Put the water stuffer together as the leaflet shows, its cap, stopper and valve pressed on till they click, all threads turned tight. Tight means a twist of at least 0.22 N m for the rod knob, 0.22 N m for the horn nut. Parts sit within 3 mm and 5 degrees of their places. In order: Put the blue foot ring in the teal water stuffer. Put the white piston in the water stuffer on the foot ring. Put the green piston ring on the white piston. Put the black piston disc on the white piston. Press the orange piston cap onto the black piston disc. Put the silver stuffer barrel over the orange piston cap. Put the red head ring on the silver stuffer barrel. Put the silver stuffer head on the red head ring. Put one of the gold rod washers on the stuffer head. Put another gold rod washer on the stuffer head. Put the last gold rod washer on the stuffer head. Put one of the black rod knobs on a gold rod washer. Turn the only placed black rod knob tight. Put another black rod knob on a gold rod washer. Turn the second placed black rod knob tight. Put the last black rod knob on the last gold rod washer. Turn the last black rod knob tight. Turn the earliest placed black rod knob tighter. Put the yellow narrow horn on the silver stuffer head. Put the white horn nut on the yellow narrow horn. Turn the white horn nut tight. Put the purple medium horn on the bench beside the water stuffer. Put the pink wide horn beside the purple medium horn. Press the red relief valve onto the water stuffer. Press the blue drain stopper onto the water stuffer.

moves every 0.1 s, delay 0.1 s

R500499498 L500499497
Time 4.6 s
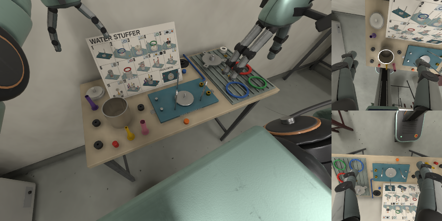C555 R552547322500600500412500452126t500425646i512574647m488574647e617507280 L432551357500600500588500548126t500575645i512426647m488426647e438519282 E472555

L499500497
L498501498501500499500
L496503500501501498500
R499499499 L494506502502502497500e494509502
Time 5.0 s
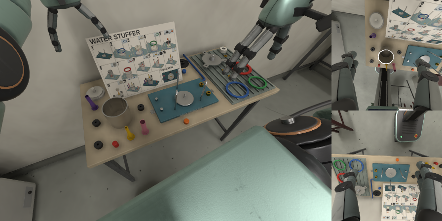C555 R552547322500600500412500452126t500425646i512574647m488574647e617508280 L431552358501600500588499548126t500575645i512426647m488426647e438520282 E472555

L492510503503503496500e491514505
Re499499500 L489513504503504495500e489517504
L486515505504504494500e486518505
L484517506505504493500e484522504
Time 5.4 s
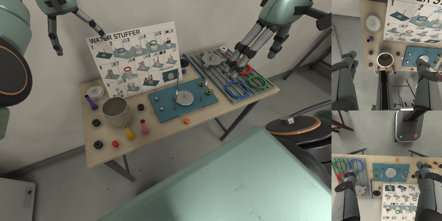C555 R552547322500600500412500452126t500425646i512574647m488574647e617507279 L427556360507600504590492543126t500575645i512426647m488426647e434525284 E472555

L482521506505505493500
L479524505506505493500
L477527504507505493500
L474531503508505493500
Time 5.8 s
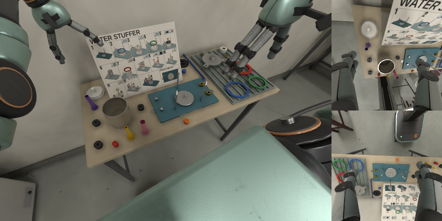C555 R552547322500600500412500452126t500425646i512574647m488574647e617507280 L420566364518598511591479536126t500575645i512426647m488426647e427535285 E472555

L471533501509505493500
L470536497509505494500
L469538494510505496500
L467540490510505498500
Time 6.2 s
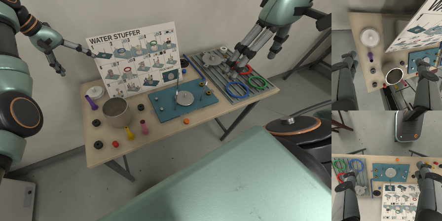C555 R552547322500600500412500452126t500425646i512574647m488574647e617507280 L408581365529593521591466525126t500575645i512426647m488426647e418552283 E472555

R500499498 L466542485509505500500
L465544481508504503500
L464545476507503505500
L465544472506503507500
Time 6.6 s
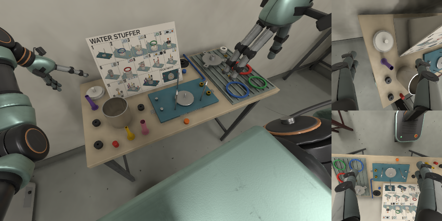C555 R552547322500600500412500452126t500425646i512574647m488574647e617507280 L390603357528590533593467513126t500575645i512426647m488426647e410578272 E472555

L467542468505503509500
L468542463504504510500
L471539460502504511500
L472536456500503510500
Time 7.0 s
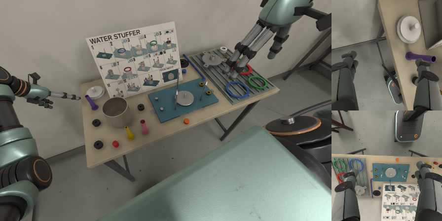C555 R552547322500600500412500452126t500425646i512574647m488574647e617507280 L377621342516592537598480506126t500575645i512426647m488426647e406596257 E472555

L471536447497500508500
L468533439493496505500
L467530434490492503500
L471523436489490501500
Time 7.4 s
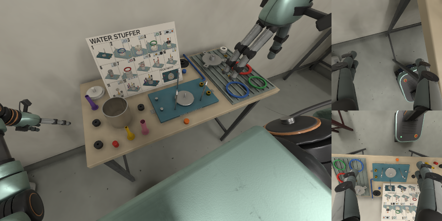C555 R552547322500600500412500452126t500425646i512574647m488574647e617507280 L365635320507595530599489510126t500575645i512426647m488426647e402605242 E472555

L475517441489489500500
L478512445489490500500
L482508450490491500500
L486506455491492501500
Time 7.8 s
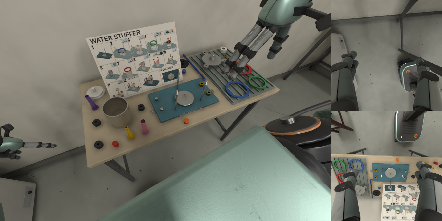C555 R552547322500600500412500452126t500425646i512574647m488574647e617507280 L354642295503599516596493527126t500575645i512426647m488426647e395608224 E472555

L488504459492493501500
L490501466493494501500
L493500473494496501500
L495500478495497501500
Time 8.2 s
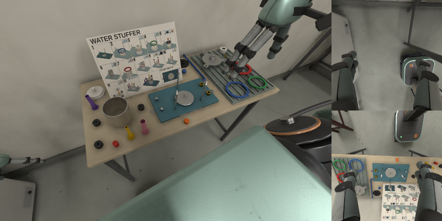C555 R552547322500600500412500452126t500425646i512574647m488574647e617507280 L349644279501600505593498537126t500575645i512426647m488426647e390606212 E472555

L496499483496497500500
L498499489
L499499495
L500499498
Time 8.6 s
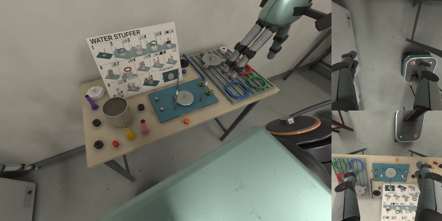C555 R552547322500600500412500452126t500425646i512574647m488574647e617507280 L348644272501600500592499540126t500575645i512426647m488426647e388604207 E472555

hold
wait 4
L500498499
hold
hold
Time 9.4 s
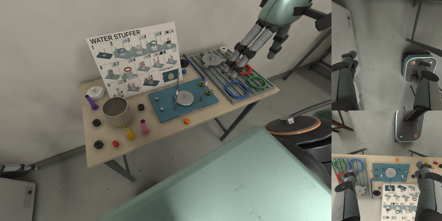C555 R552547322500600500412500452126t500425646i512574647m488574647e617507280 L347644272500600500592500540126t500575645i512426647m488426647e388604206 E472555

hold
R501498499 L501498499
R501496499e500496501 L501495499e501497501
R500492499e500492502 L500491499e501492502
R500487499e500488502 L500487500e501487502
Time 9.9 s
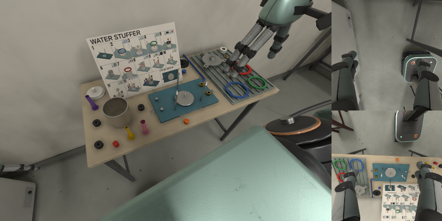C555 R552547322500600500412500452126t500425646i512574647m488574647e617507280 L348643272500600500592500540126t500575645i512426647m488426647e388604206 E472555

R501483499e500484501 L501484500e501484501
R501480499e500480499 L501480499e501481501
R501476499e498474496 L500476499e500479501
R500474498e496470492 L500473499e499478501
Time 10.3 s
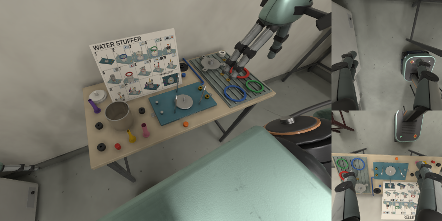C555 R552546322500600500412500452126t500425646i512574647m488574647e617506279 L347643272500600500592500540126t500575645i512426647m488426647e388604206 E472555

R500476498e497474496 L500476499e500479501
R500478499e499478499 L501478499e500480501
R501479500e499479500 L501479499e501480501
R501481499e500481502 L501480499e501481501
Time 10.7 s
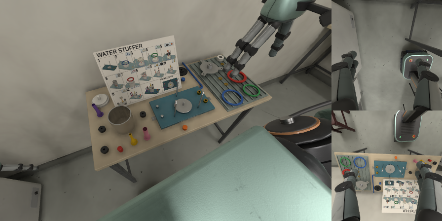C555 R552545322500600500412500452126t500425646i512574647m488574647e616506278 L348642272500600500592500540126t500575645i512426647m488426647e388604206 E472555

R501481499e501481501 L500480499e501481501
R501480499e500481501 L500480499e501481501
R501479498e499479499 L500479499e501481501
R500479498e499479499 L501479499e501481501
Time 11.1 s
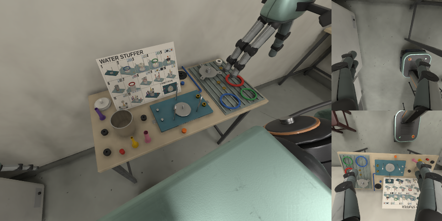C555 R552545322500600500412500452126t500425646i512574647m488574647e616506278 L347642272500600500592500540126t500575645i512426647m488426647e388604206 E472555

R500481499e500481501 L501481499e501481501
R501481499e501481502 L501480499e501481501
R501481499e500481501 L501481499e501481501
R501479499e499478499 L500479499e500480501
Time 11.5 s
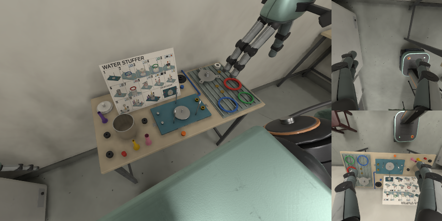C555 R552546322500600500412500452126t500425646i512574647m488574647e616506278 L348642272500600500592500540126t500575645i512426647m488426647e388604206 E472555

R501479499e499478499 L500478499e500480501
R500480499e500480500 L500480499e501481501
R500478499e499478500 L501478499e501480501
R501479499e501480501 L501479499e501480501
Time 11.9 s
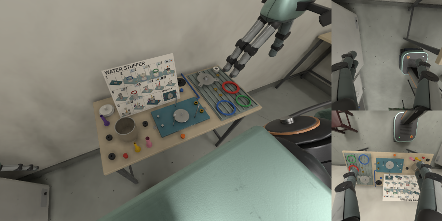C555 R552545322500600500412500452126t500425646i512574647m488574647e616506278 L347642272500600500592500540126t500575645i512426647m488426647e388604206 E472555

R501479499e500480501 L501479499e501480501
R501479499e500479500 L500479499e501480502
R501479498e500479500 L500479499e500480502
R501479498e500480501 L500478499e501480501
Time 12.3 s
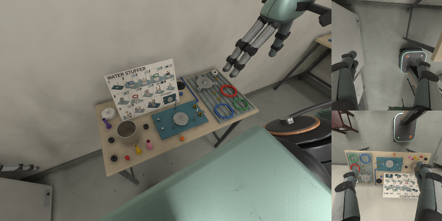C555 R552545322500600500412500452126t500425646i512574647m488574647e616506278 L347642272500600500592500540126t500575645i512426647m488426647e388604206 E472555

R501479499e500479500 L501478499e501480501
R501481499e500480501 L501480499e501481501
R500479499e499479500 L501479499e501481501
R500479499e500479500 L500479499e501480501
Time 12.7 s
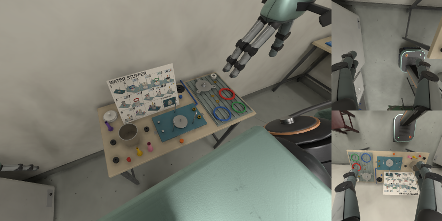C555 R552546322500600500412500452126t500425646i512574647m488574647e616506278 L348642272500600500592500540126t500575645i512426647m488426647e388604206 E472555

R501479499e500479500 L500479499e501480501
R501481498e500481501 L500480499e501481501
R501483498e502485504 L501482499e502482501
R501487499e504491508 L501486499e503484501
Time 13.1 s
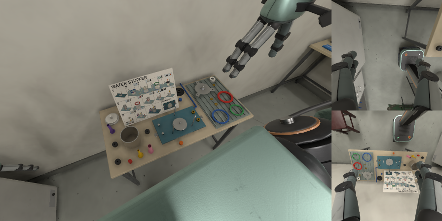C555 R552546322500600500412500452126t500425646i512574647m488574647e616506278 L347642272500600500592500540126t500575645i512426647m488426647e388604206 E472555

R501492499e503495506 L501492499e502490501
R501495499e500496502 Le501496501
R501498499
L500498499
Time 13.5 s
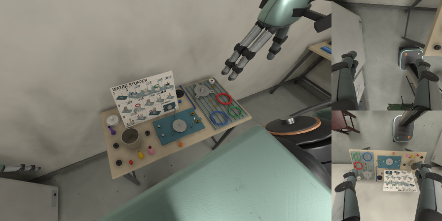C555 R552548322500600500412500452126t500425646i512574647m488574647e617508281 L348644272500600500592499540126t500575645i512426647m488426647e388604206 E472555

hold
hold
E501500
E514501
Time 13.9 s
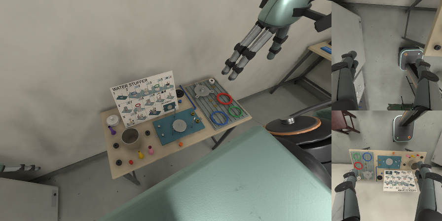C555 R552547322500600500412500452126t500425646i512574647m488574647e618508281 L348644272500600500592499540126t500575645i512426647m488426647e388604206 E472555

E542503
E572506
E593508
E593508
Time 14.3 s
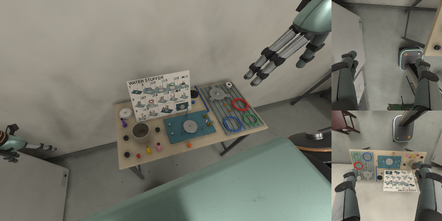C555 R569547311500600500405500470126t500425646i512574647m488574647e625508257 L358644301500600500598500522126t500575645i512426647m488426647e385604228 E483556

E571506
hold
hold
hold
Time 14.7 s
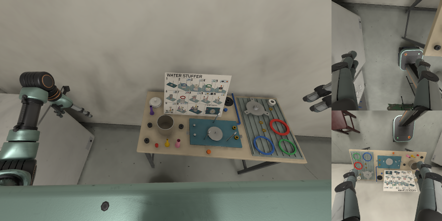C557 R588547288500600500400500498126t500425646i512574647m488574647e627507221 L384643339501600500600499493126t500575645i512426647m488426647e389603261 E499557

hold
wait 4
R500500499
R499501501500500501500
R498503504
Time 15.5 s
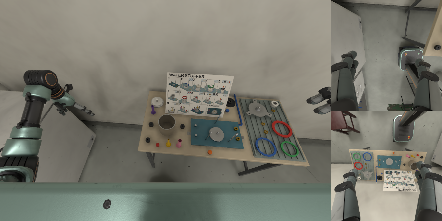C557 R589547287500600500400500499126t500425646i512574647m488574647e626507219 L385643340501600500600499492126t500575645i512426647m488426647e389603263 E500557

R497505506501500502500
R497507508501500503500
R496508510500500503500
R496510511500501504500
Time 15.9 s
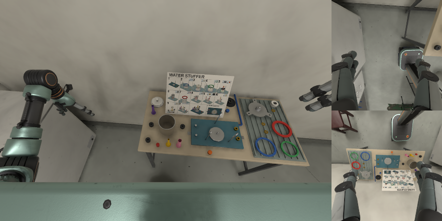C557 R588549290497600500400497499126t500425646i512574647m488574647e627508222 L385643340501600500600499492126t500575645i512426647m488426647e389603263 E500557

R494511512501501504500
R494513514501501505500
R493516515501501505500
R492518516501501506500
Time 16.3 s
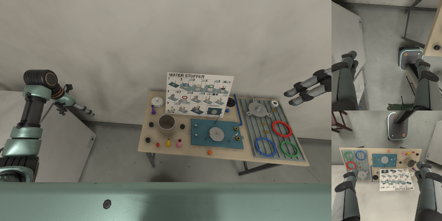C557 R585554296491600501400491501126t500425646i512574647m488574647e628507226 L385643340501600500600499492126t500575645i512426647m488426647e389603263 E500557

R492520517501502507500
R491522518501503507500
R490524518501503507500
R490525518501503508500
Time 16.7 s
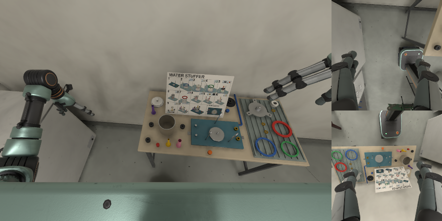C557 R580565305480598502402480504126t500425646i512574647m488574647e630510235 L385643340500600500600500492126t500575645i512426647m488426647e389603262 E500557

R489528518501504509500
R490530517500505509500
R490532516500505509500
R489535515501506509500
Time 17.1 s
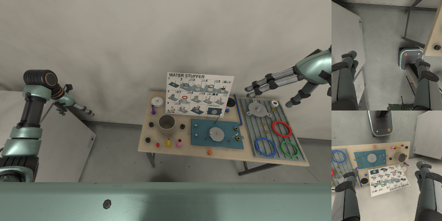C557 R576576313469595503406469509126t500425646i512574647m488574647e632514241 L385643340500600500600500492126t500575645i512426647m488426647e389603262 E500557

R490536513501507509500
R491538512500508509500
R492540510500509509500
R493540507500510509500
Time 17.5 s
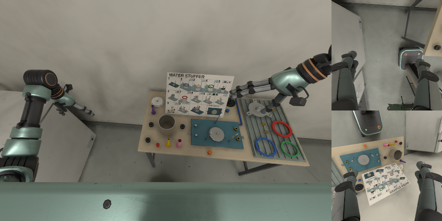C557 R571592319456590507412456519126t500425646i512574647m488574647e634521247 L385643340500600500600500492126t500575645i512426647m488426647e389603262 E500557

R493541504500511509500
R495544502500511508500
R497543499500512507500
R498543495499513507500
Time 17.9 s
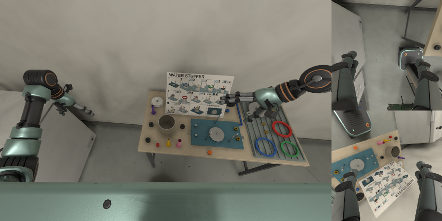C557 R568614322445582515424444534126t500425646i512574647m488574647e637534251 L385643340500600500600500492126t500575645i512426647m488426647e389603262 E500557

R499544492499514508500
R501543490500515508500
R501540489501519509500
R502532492501523510500e502523487
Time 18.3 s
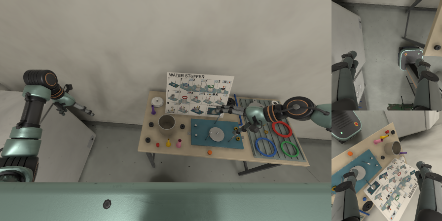C557 R568631320440576525439437548126t500425646i512574647m488574647e638542249 L385643340501600500600499492126t500575645i512426647m488426647e389603262 E500557

R505522498502527512500e501515489
R510513507503531513500
R518505515503535513500
R526499519503539513500e499517481
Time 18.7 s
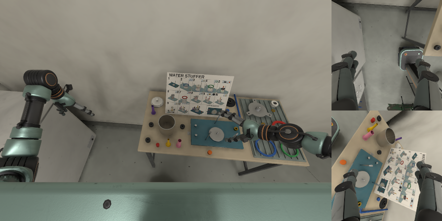C557 R570642321443564551474427563126t500425646i512574647m488574647e638553242 L385643340500600500600500492126t500575645i512426647m488426647e389603262 E500557

R534498518501540512500e497517480
R538501513499538511500e496519479
R539504507497537510500
R538508500495536509500
